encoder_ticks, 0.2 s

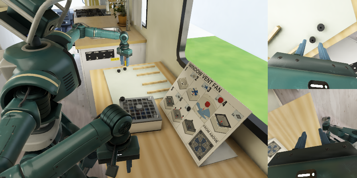R joints 81 98 -71 128 -82 96 -58, 294 -397 1028, 0 2 -100, -100 2 0, 43. L joints 87 79 -96 84 91 -80 49, 427 520 924, 0 0 -100, -70 72 0, 42. Torso joints 413. Base. Camera 281 -722 1543, 14 81 -56, 99 -17 0
2970,3158,1235,3507,1114,3143,1392,43,3035,2943,951,3004,3079,1134,2610,42,413,0,0,2048

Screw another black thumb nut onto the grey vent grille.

2970,3158,1235,3507,1114,3143,1392,43,3013,2938,944,2997,3079,1162,2609,37,413,0,0,2048
